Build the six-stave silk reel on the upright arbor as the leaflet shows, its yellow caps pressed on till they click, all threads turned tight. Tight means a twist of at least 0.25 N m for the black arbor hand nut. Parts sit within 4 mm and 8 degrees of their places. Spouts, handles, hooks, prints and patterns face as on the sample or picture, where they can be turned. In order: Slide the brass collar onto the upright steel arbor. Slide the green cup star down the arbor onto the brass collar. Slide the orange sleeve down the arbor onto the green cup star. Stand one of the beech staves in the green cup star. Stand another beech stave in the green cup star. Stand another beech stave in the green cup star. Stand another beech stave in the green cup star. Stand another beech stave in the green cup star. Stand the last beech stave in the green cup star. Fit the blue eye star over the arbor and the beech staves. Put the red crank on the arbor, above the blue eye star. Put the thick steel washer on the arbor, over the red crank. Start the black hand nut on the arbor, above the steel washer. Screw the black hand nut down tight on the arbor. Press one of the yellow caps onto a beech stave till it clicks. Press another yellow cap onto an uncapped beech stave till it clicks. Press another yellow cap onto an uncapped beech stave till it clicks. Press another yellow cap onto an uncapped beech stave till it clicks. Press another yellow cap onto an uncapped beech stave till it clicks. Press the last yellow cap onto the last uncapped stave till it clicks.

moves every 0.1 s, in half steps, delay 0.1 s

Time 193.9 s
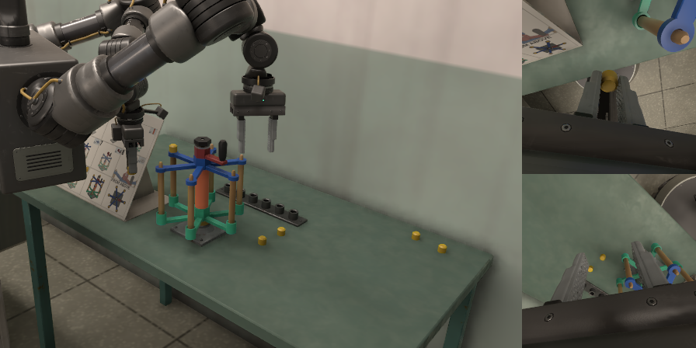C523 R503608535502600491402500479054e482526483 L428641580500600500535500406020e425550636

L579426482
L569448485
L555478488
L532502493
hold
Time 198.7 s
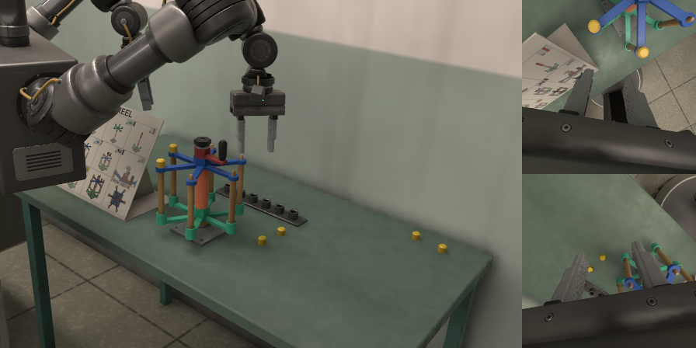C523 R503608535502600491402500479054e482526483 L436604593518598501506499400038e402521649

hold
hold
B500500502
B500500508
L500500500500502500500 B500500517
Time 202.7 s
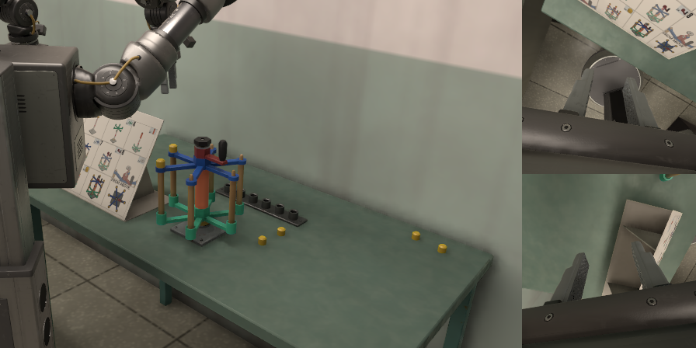C523 R442608644509600498476500403054e478526606 L360604609507598516592500462038e295521606

B428498507
B428498505
B427498504
B432497503
B437498501
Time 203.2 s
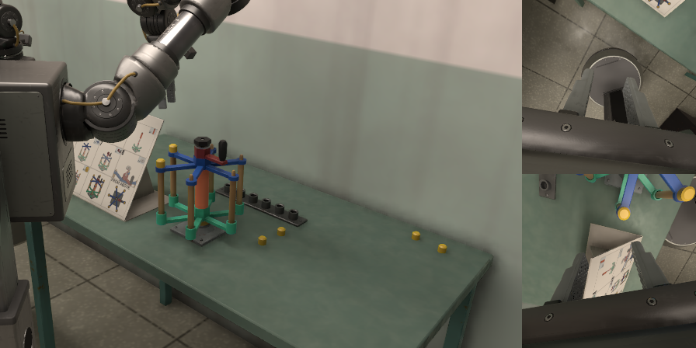C523 R445608608509600498477500403054e482526571 L364604571507598516593500463038e299521569

B442498499
B449498497
B456498498
B467498496
B477498496
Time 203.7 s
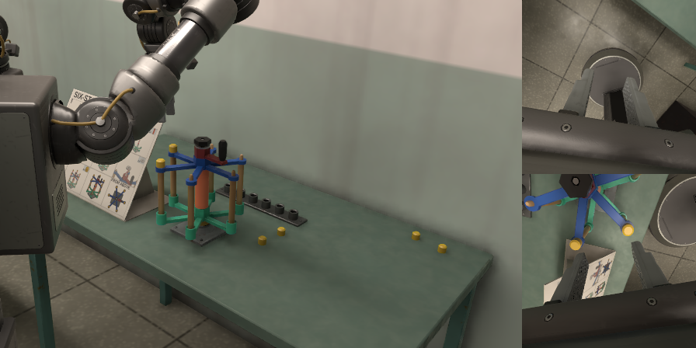C523 R448608582509600498478500402054e485526544 L367604544506598517593500464038e302521540

B488498496
B495498496
B500498492
B501498486
B501498477
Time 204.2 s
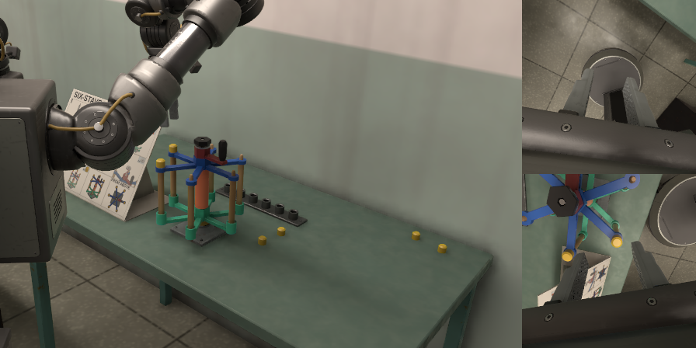C523 R451608576509600498476500403054e488526535 L370604541507598516592500462038e305521535

R503498497 B500498469
B499498460
B499498452
R501500497 L502500499 B500498443
B500498437
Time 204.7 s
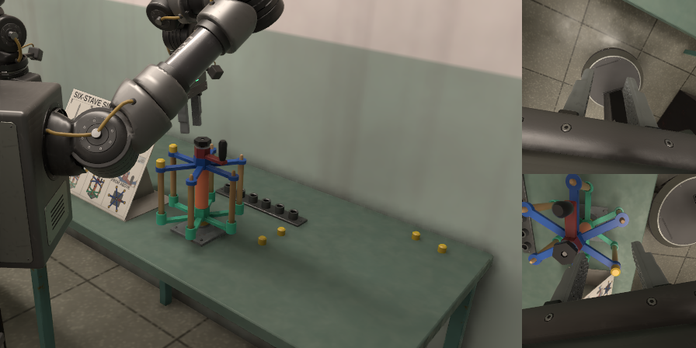C523 R467608564508600497463500407054e497526521 L381604540509598515586500450038e315521543

R502500499 L502500499500502500500 B500498432
B500498428
B499498422
R500500497 L502500499 B499498419
B499498415
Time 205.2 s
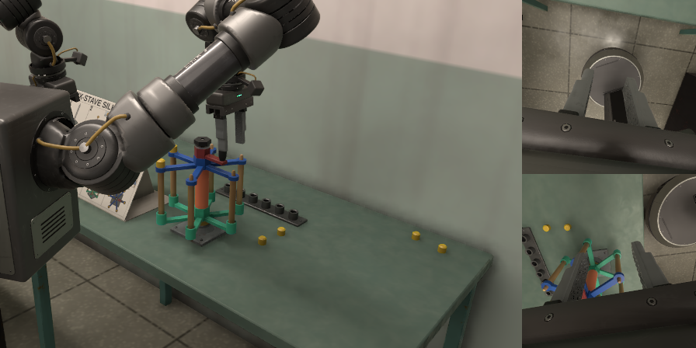C523 R492608537507600495441500419054e509526488 L403604536513598512570500429038e338521555

B499498413
B498498413
B498498413
R498498499 B498498414
B498498414
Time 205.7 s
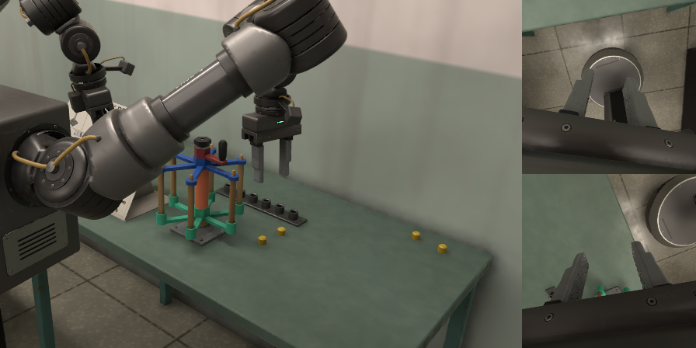C523 R512608497505600493419500442054e513526446 L427604523516598508545500411038e370521561

B498498417
B499497420
B499497423
B499497430
B498497437
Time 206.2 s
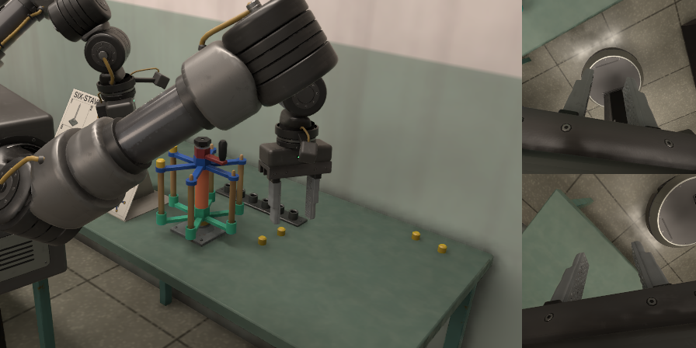C523 R518608455503600492406500467054e504526405 L444604505517598503517500402038e402521557

B499497442
R498498504 L498498502 B499497447
B499497454
L500500502 B499497463
B500497471
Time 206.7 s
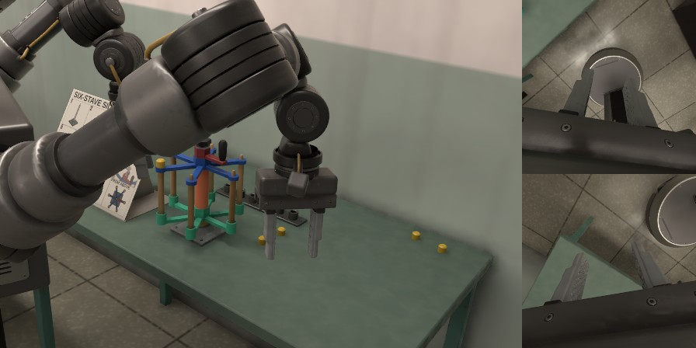C523 R515608428501600491401500486054e491526380 L452604490517598500498500400038e421521549

B500497480
R500500504 B500497490
L498500504500498500500 B502497498
B510497507
L500500502 B521497518
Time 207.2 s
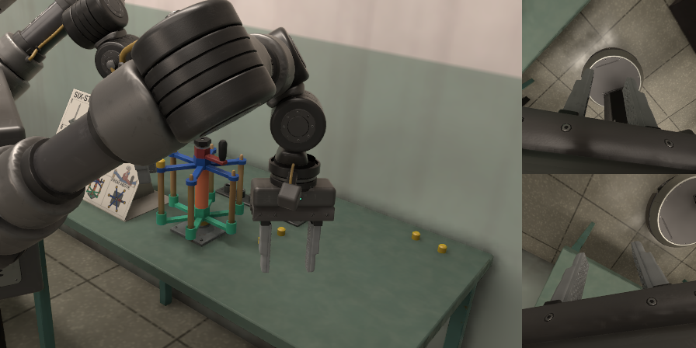C523 R514608421501600491400500491054e486526373 L453604486518598499494500400038e427521546

B534498533
R509504507 B545500549
B554501558
L502502512 B561502561
R500498506 B566503563
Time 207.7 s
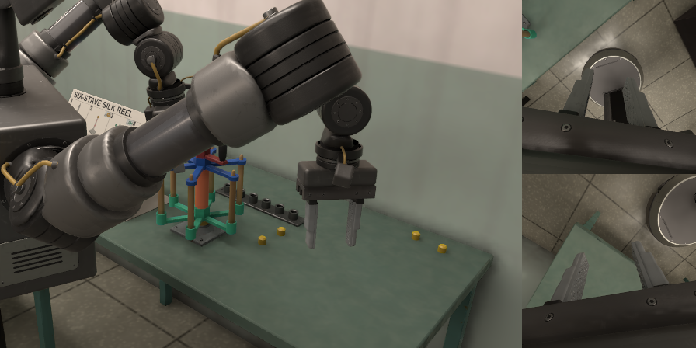C523 R535608444502600491402500482054e508526390 L469604503517598501503500400038e436521558

B569504566
B570505564
B569505561
B566505557
B560505550
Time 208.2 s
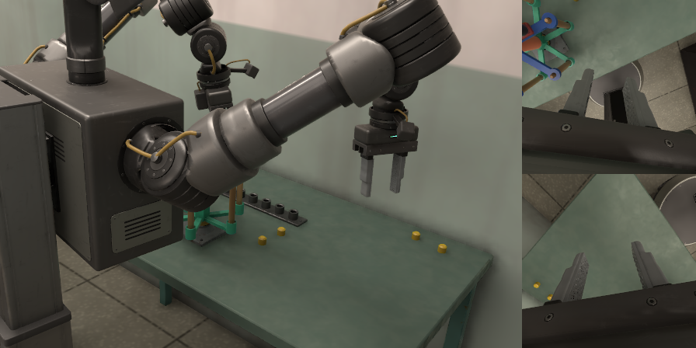C523 R565608494503600492407500463054e548526435 L488604539517598504523500403038e444521586

B553504544
L497498497 B542504534
B531503524
R496498492 B519503513
R497498490 L496498492 B508502503
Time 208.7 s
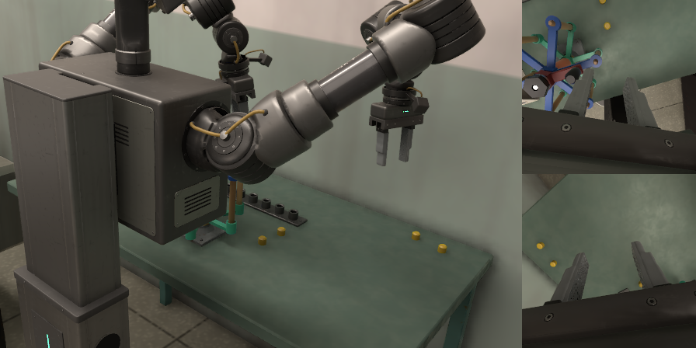C523 R578608530504600492413500451054e571526473 L496604565516599506535500406038e447521607

hold
hold
hold
L501500504
hold
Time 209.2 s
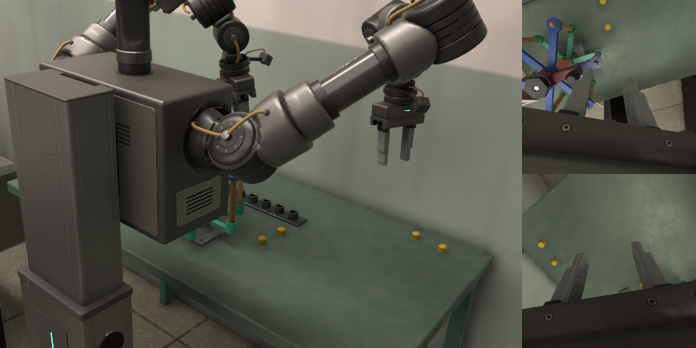C523 R578608529505600492413500451054e573526475 L496604564516598506535500407038e448521608

hold
hold
hold
hold
R499500502
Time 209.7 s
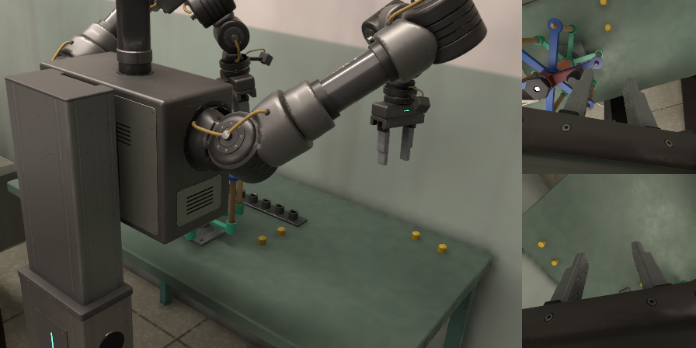C523 R578608530505600492413500451054e573526475 L496604565516598506536500407038e448521608

R502504505500498500488 L496500505 B500500500
R510514514500490500500 L483498524
R518530526498480499500 L466496545
R528546544496468499500 L446496572
R534558557497462497500 L433496590e405492561
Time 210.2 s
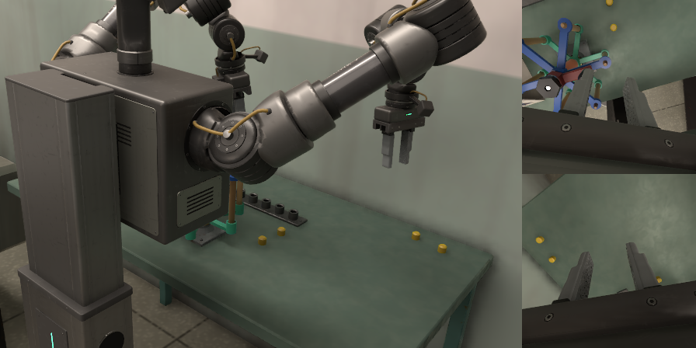C523 R581612533505600492418500443042e574527478 L492603570516598506535500407038e444521612

R539562561497458497500 L427496601e385488558
R540564559499458497500 L428492599e382496555
R541564557499456496500 L427492595e386514556
R543564558499456496500e514550561 L427492595e387522552
R543564563499456496500 L428494597e384522543
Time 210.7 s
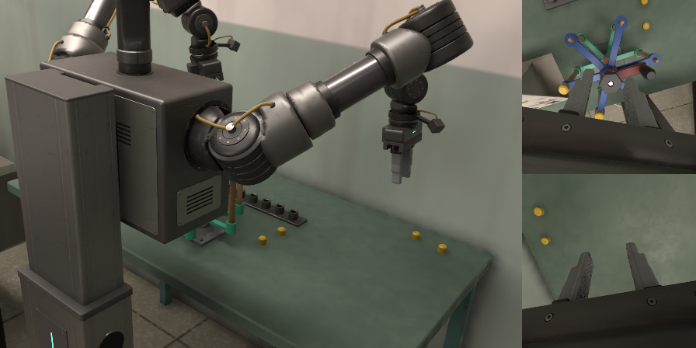C523 R590627547510599492442499419042e576534494 L475602593517598506535500406038e418521627

R543564563499456497500e515560557 L428496599e380514526
R541564562499456496500e512560555 L426494599e380512514
R540564559499456496500e511566551 L426492597e384508502
R542564560501458496500e506564549 L427492595e394514500
R543564563501456496500e503568550 L428492597e401512491
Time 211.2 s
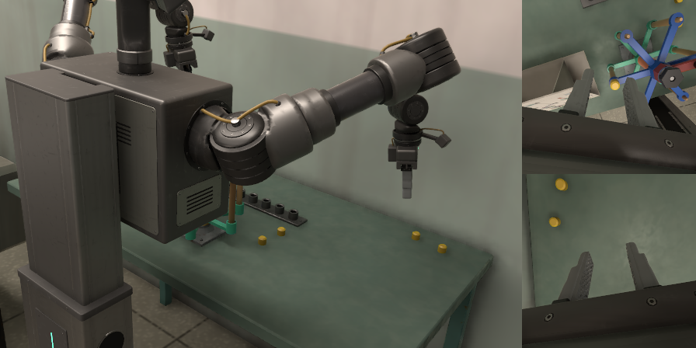C523 R600642562515599495475499403042e579548508 L457601617517598506535499406038e390525633

R543564563502458494500e502572548 L428494597e411520493
R541562562502458494500e498572546 L428494597e422526497
R541564562502456494500e493572549 L429498595e432524494
R541564562501456496500e485572552 L436504587e445518493
R541566562501458496500e480578554 L453518564e465518498
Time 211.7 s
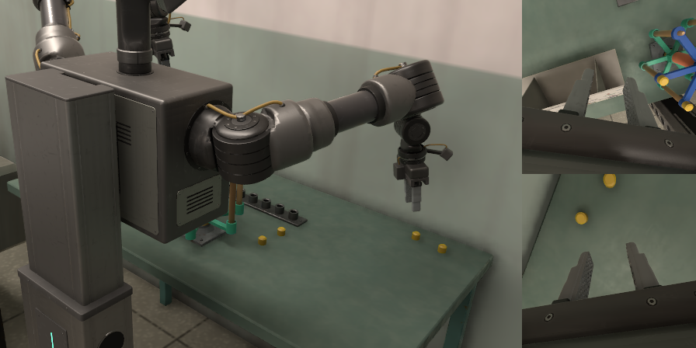C523 R610658577518598502511500401042e579565520 L440600641517598505535499406038e368531632

R539568557501462496500e475580557 L471528538
R531566543501472496500 L489522519
R524554528501482496500
R512530513 L500500500
R505510504
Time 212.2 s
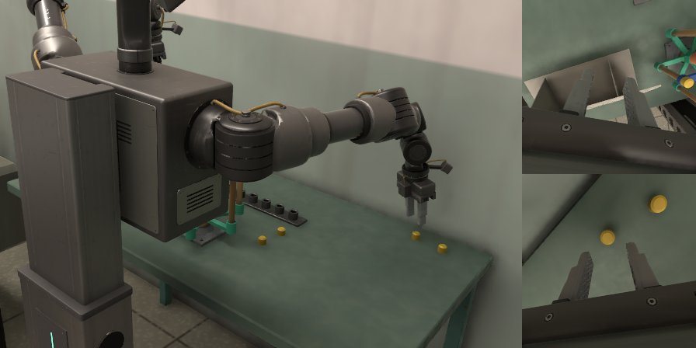C523 R618673587519598506535499406042e573583533 L435604648517598506535500406038e362534632

hold
hold
R500502500
R504518501502500501500
R508536503
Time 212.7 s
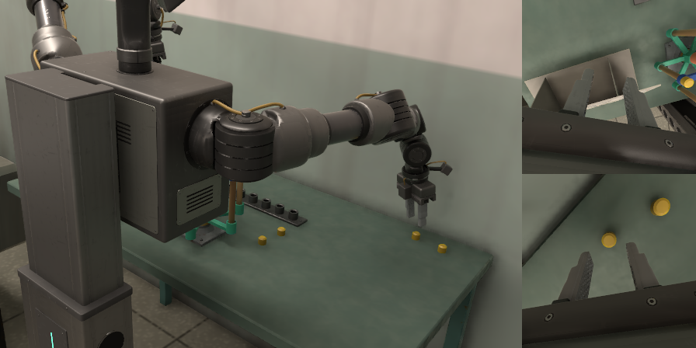C523 R618674587520598507535499406042e572584534 L434604648516598506536500407038e362534632

R509550503
R509548505
R508540503
R506530502
R504516499
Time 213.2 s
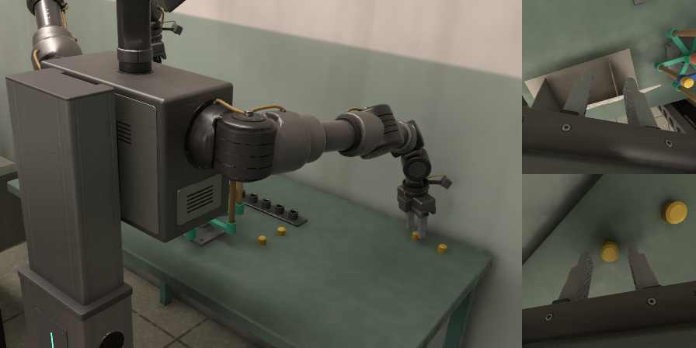C523 R620684588519598507535500406042e568594538 L435604648516598506536500407038e362534632

R502506501
hold
hold
R500500500500500500460
R500500500500500500460
R500500500500500500460
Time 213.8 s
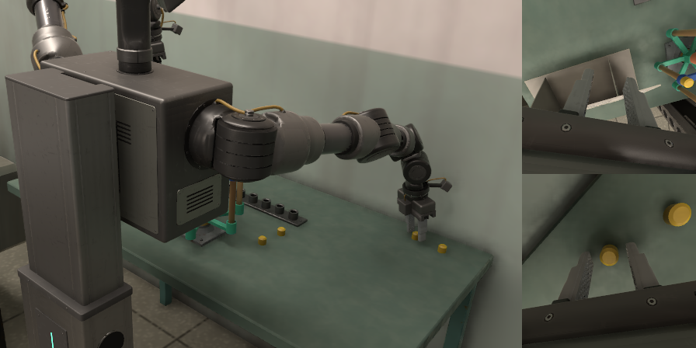C523 R620686588519598507535500406042e566597539 L435604648516598506536500407038e362534632

hold
R501498498500500500474
hold
R496486499
R489466500
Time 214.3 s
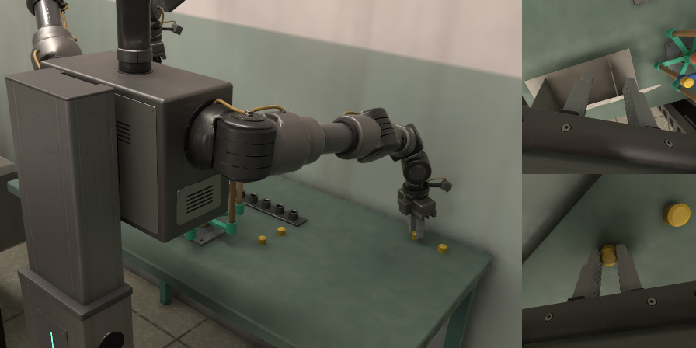C523 R620686588519598507535500406019e566597539 L435604648516598506536500407038e362534632

R467448503500496500500
R435440504500492500500
R407442504499490502500
R392444505499490502500
R387448506499490502500
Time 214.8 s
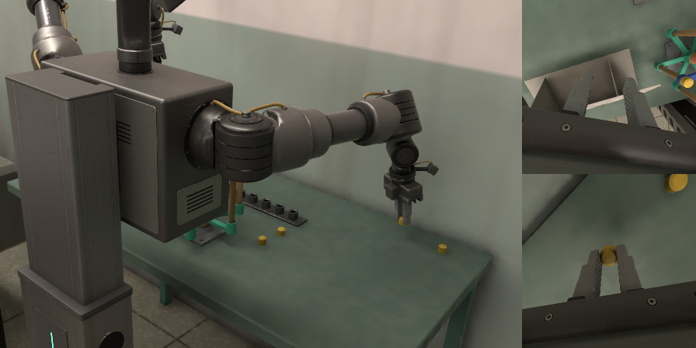C523 R607673589519598509539500408019e574583530 L435604648516598506536500407038e362534632

R385450507499488502500
R385450505499488502500
R385450505499488502500
R385450505499488502500
R385450507499488502500e477458523
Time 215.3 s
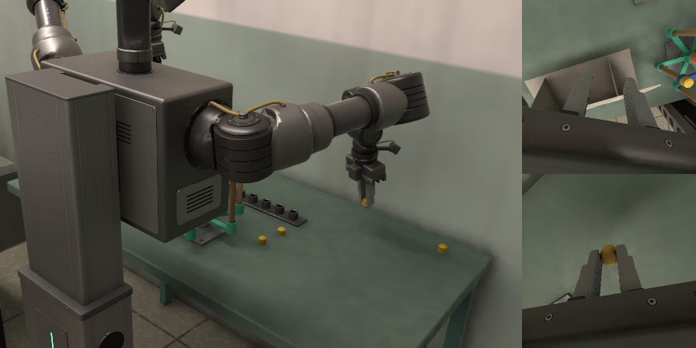C523 R580661590518598511548501412019e576572527 L435604648516598506536500407038e362534632

R385450507498490499500e465444532
R387450508498490499500e457438535
R385450507497488501500e448430538
R385452505499488502500e446436536
R385450505499490502500
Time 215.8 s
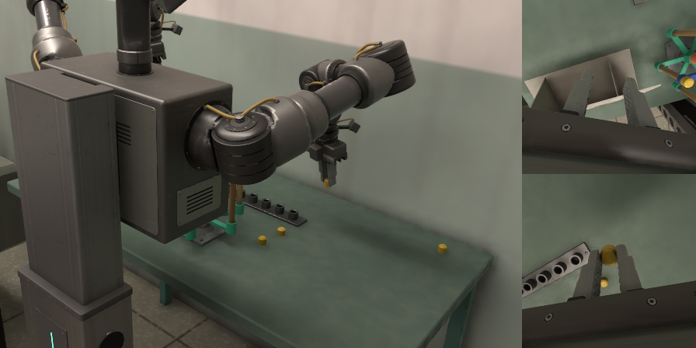C523 R552649592517598512556500417019e568559534 L434604648516598506536500407038e362534632

R385450505499490502500e438444535
R387450506499488502500e430438534
R387450506500488500500
R385448507500488500500
R387450506500488500500
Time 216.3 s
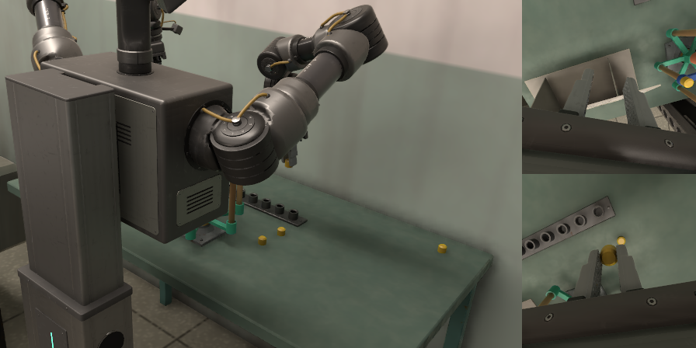C523 R525637593516598514564500423019e552544542 L434604648516598506536500407038e362534632

R389452506499488502500
R391454507499490502500
R404470506499492502500
R428496504500492500500
R457514501
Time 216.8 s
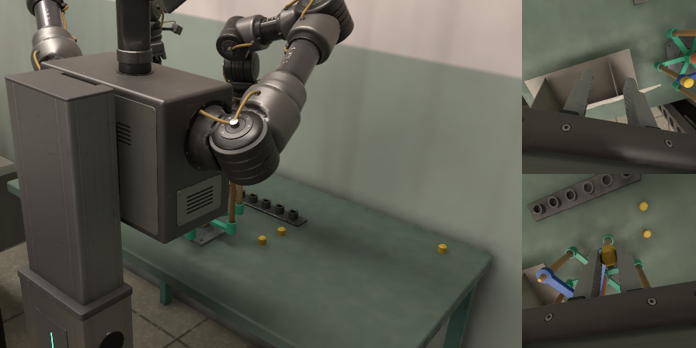C523 R499627595515598515570500429019e535536549 L434604648516598506536500407038e362534632

hold
hold
R503500499
hold
R500502500
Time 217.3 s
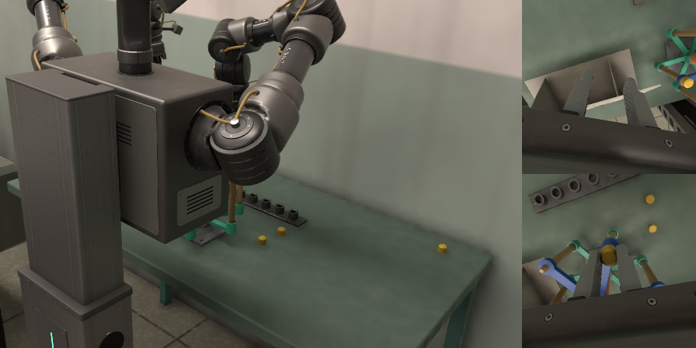C523 R496629595514598515571500430019e532538551 L435604648516598506536500407038e362534632

R500510500e497500501
R501520498
R501526498
R499528497
R500528500
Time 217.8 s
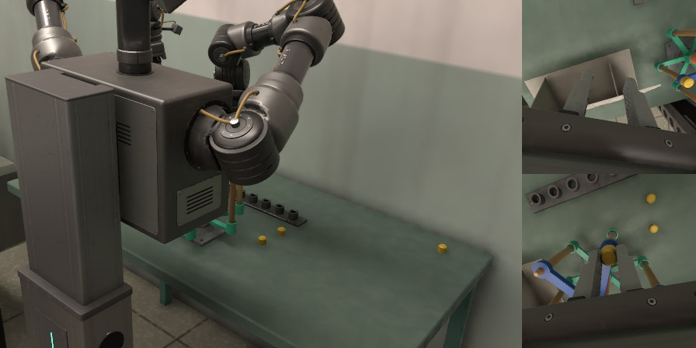C523 R496632595514598515571500430019e531539552 L434604648516598506536500407038e362534632

R500530500
R500528500
R501536498
hold
R502530501
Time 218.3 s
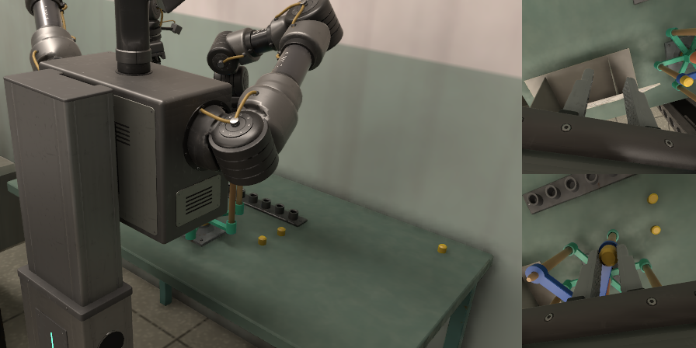C523 R496636595515597516571501430020e531542554 L434604647517598506536500407038e362534632

hold
hold
R503516499
R502508501
R502502501
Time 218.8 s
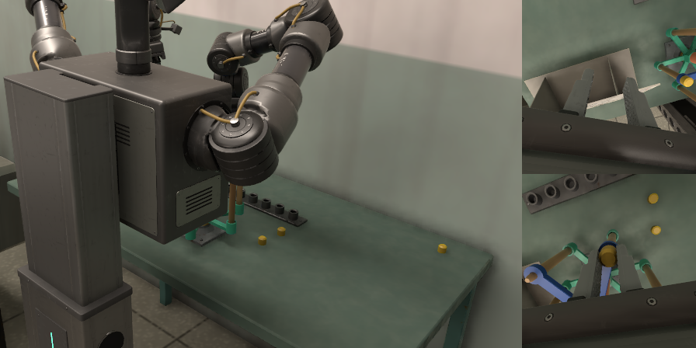C523 R496636595515598516571501430019e531542554 L434604647517598506536500407038e362535632

R500496500
hold
R501496498
hold
hold
R500496500500500500522
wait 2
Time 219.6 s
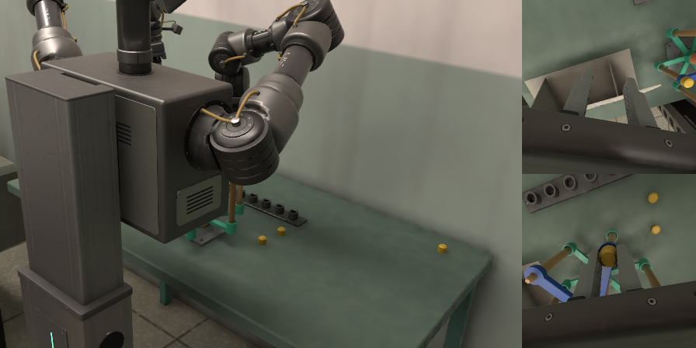C523 R496636595514598515571500430019e532542554 L435604648516598506536500407038e362534632

hold
hold
R501500498
R501488496
R501464492497496501500
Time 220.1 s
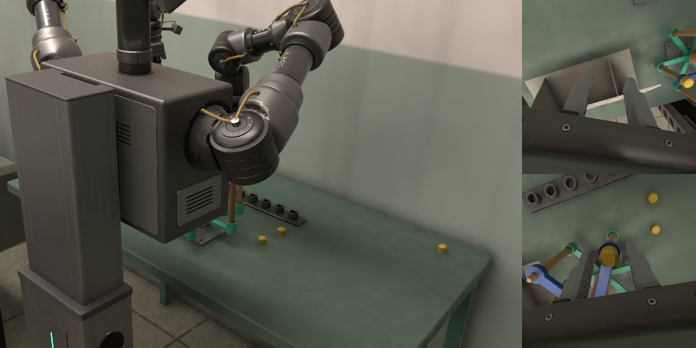C523 R496636595514598515571500430041e532542554 L434604648516598506536500407038e362534632

R513450488497488503500
R538454484493474506500
R560472481491464507500
R573492482488460509500e568494454
R573520482487460506500
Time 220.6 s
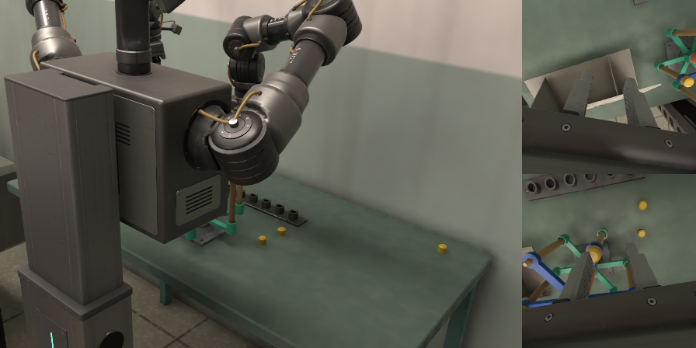C523 R504627592508599513583500444041e540537546 L434604648517598506536500407038e362534632

R571546481487460506500
R564572481487462506500
R561592484490466505500
R552608487490472503500
R540616489493476502500
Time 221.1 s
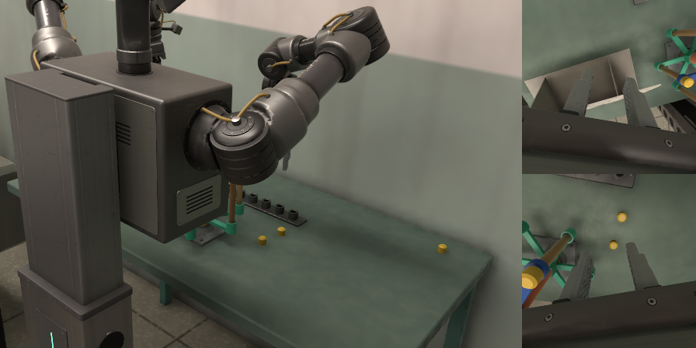C523 R520642588501600504596500472041e554545541 L434604648517598506536500407038e362534632

R529618491496482501500
R519616494498488499500e510578521
R510602497498494499500e501570522
R505582498e501558515
R503554499e501540509
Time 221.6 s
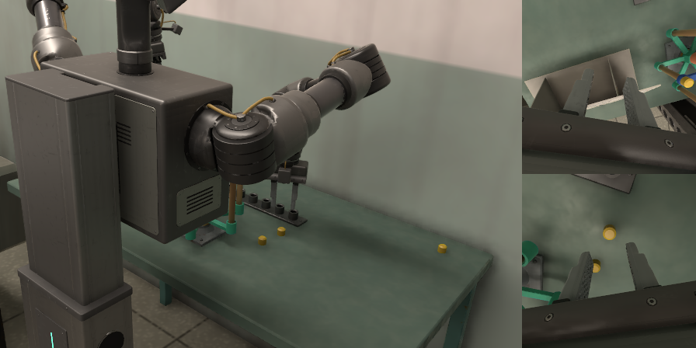C523 R525669586500600500599500483041e558564546 L435604648516598506536500407038e362535632

R501526498e498518506
hold
hold
R500500500
R500502500
R502518501
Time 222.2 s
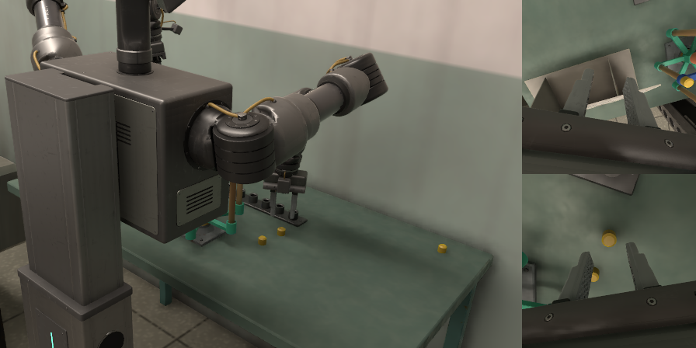C523 R525674586500600500599500483041e558569547 L434604648516598506536500407038e362534632

R502536501
R500550500
R500550500
R500542500
R500530500
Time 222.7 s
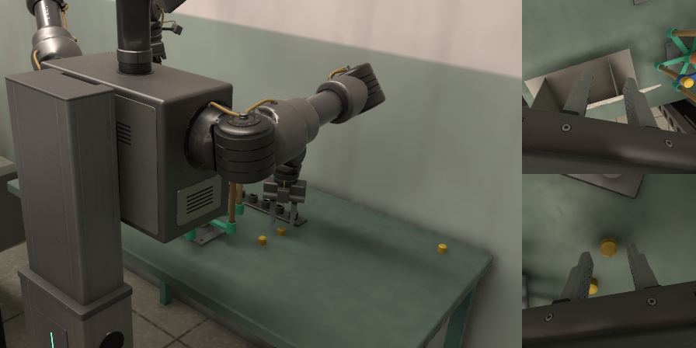C523 R526682586500600500599500483041e557575549 L435604648516598506536500407038e362534632

R500516500
hold
hold
hold
R500500500500500500460
R500500500500500500460
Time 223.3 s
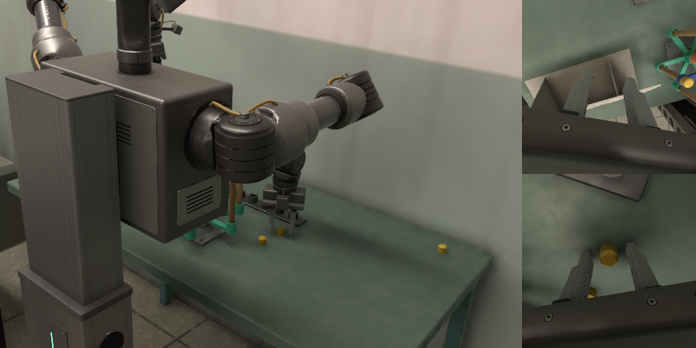C523 R526686586500600500599500483041e557579549 L434604648516598506536500407038e362534632

R500500500500500500460
R500500500500500500470
hold
hold
R499486497500498500500
R498464495500496500500
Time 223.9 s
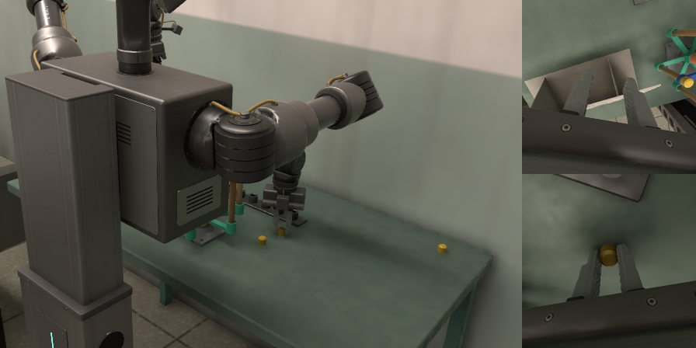C523 R526686586500600500599500483021e557579549 L434604648516598506536500407038e362534632

R494438483500490500500
R485422465500480500500
R475412451500468500500e508422477
R469406444500462500500e505414474
R465404445499460502500e500412472
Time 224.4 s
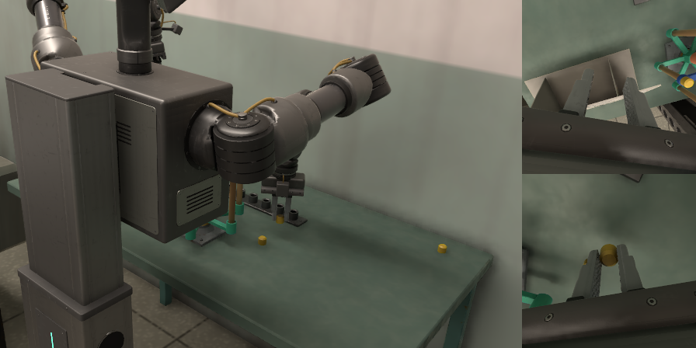C523 R523672581500600501600500495021e559567546 L435604648516598506536500407038e362534632

R461406450497460501500e492418476
R456408456497458501500e482418479
R454406464498458499500
R449406471500458500500
R446406480500458500500
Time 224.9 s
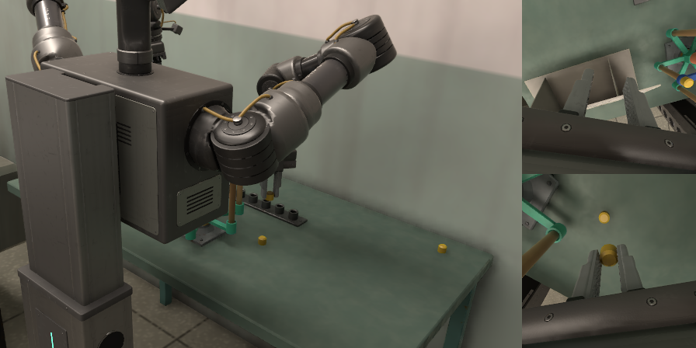C523 R514649569500600501596500529021e556546540 L435604648516598506536500407038e362534632

R440406489497458501500
R437408498497460501500
R434422506499460502500e445438493
R433448509500462500500
R446484508500470500500
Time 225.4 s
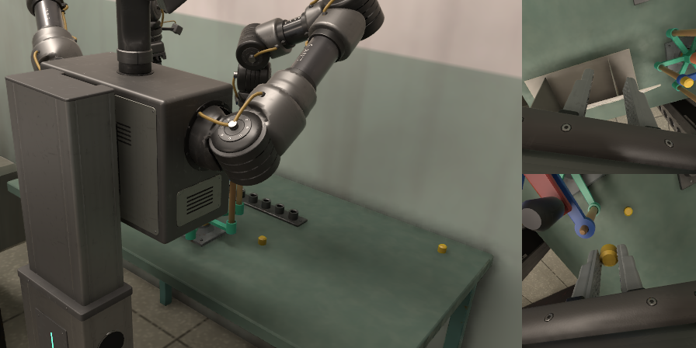C523 R499627567500600500580500560021e546529536 L435604648516598506536500407038e362534632

R468522507500482500500
R488536504
hold
hold
R501500498500500500500
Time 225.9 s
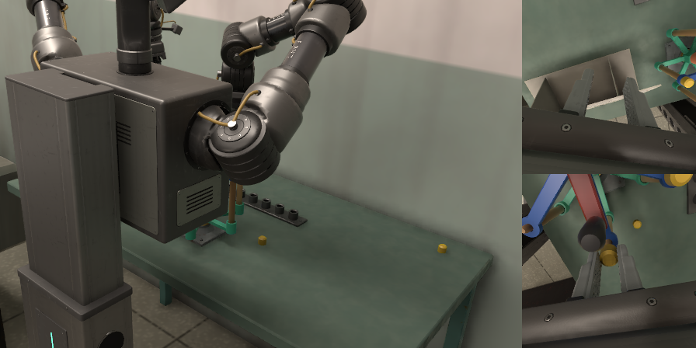C523 R492629568500600500570500571021e540529541 L435604648516598506536500407038e362534632

hold
R500502500
R499510502
R497520501
R498526499
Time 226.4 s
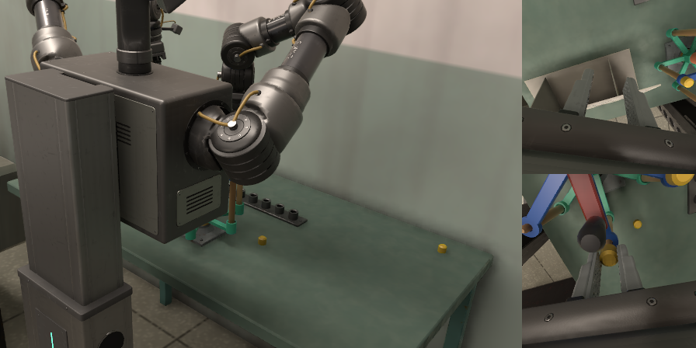C523 R492630568500600500570500571021e540530542 L434604648516598506536500407038e362534632

R499528497
R501528498
R500528500
R500528500
R501536498
